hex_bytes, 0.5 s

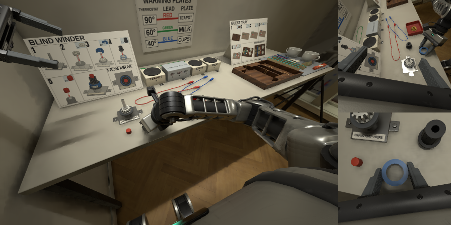R -76 365 293, -40 83 39, 70 0 71, 52. L -305 91 334, 78 48 41, 21 42 -88, 110. Camera 1234, 0 71 70, 100 0 0

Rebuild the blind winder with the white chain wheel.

A037F75398008008009EA800800800800800800000
